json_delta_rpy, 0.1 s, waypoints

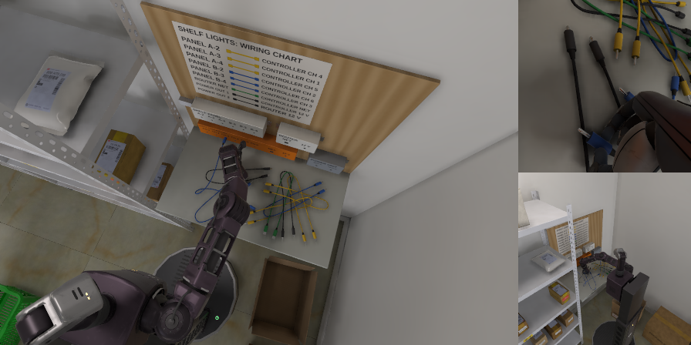R 591 -115 855, 20 35 -91, -45 -79 -41, 4, tips 14 26 91, 15 47 92, 6 37 54, -8 35 48, -18 35 44. Base. Camera 250 -314 1977, 31 10 -94, 31 -95 1

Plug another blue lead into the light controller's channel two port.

{"arm": {"position": {"x": 0.0, "y": -0.1, "z": -0.3}, "grip": 0.18, "thumb": {"thumb_x": 0.0, "thumb_y": -7.9, "thumb_z": 0.9}, "index": {"index_x": -0.9, "index_y": 11.6, "index_z": -0.3}, "middle": {"middle_x": 0.0, "middle_y": -1.0, "middle_z": 4.0}, "ring": {"ring_x": 0.0, "ring_y": 0.0, "ring_z": 2.0}, "little": {"little_x": 0.0, "little_y": -1.0, "little_z": 3.0}}, "base": {"forward": -0.2, "left": -0.1, "turn_left": 0.0}}
